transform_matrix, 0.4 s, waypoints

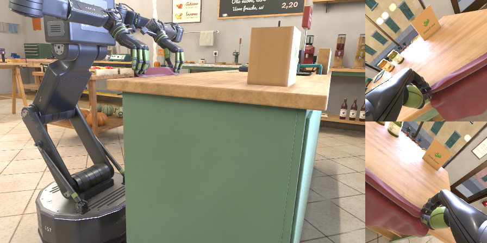R 445 -115 904, 10 1 -99, 99 0 10, 0, tips 16 40 124, 22 54 125, 4 52 125, -13 47 122, -28 49 110. L 449 123 904, 10 0 -100, -100 0 -10, 0, tips 15 -40 124, 21 -54 126, 4 -53 124, -13 -48 122, -28 -50 110. Camera 1068 -929 948, -46 86 -23, 88 48 2
right matrix: 0.003 0.995 0.102 0.445 1.000 -0.004 0.007 -0.115 0.008 0.102 -0.995 0.904; gripper: 0.000; thumb: 0.016 0.040 0.124; index: 0.022 0.054 0.125; middle: 0.004 0.052 0.125; ring: -0.013 0.047 0.122; little: -0.028 0.049 0.110
left matrix: -0.001 -0.995 0.098 0.449 -1.000 0.000 -0.001 0.123 0.001 -0.098 -0.995 0.904; gripper: 0.000; thumb: 0.015 -0.040 0.124; index: 0.021 -0.054 0.126; middle: 0.004 -0.053 0.124; ring: -0.013 -0.048 0.122; little: -0.028 -0.050 0.110

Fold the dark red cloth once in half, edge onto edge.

right matrix: 0.003 0.995 0.102 0.445 1.000 -0.004 0.007 -0.115 0.007 0.102 -0.995 0.903; thumb: 0.016 0.049 0.121; index: 0.021 0.046 0.123; middle: 0.004 0.050 0.124
left matrix: 0.000 -0.995 0.099 0.449 -1.000 0.000 -0.001 0.123 0.001 -0.099 -0.995 0.904; thumb: 0.016 -0.050 0.120; index: 0.020 -0.046 0.123; middle: 0.004 -0.052 0.124; little: -0.028 -0.051 0.110
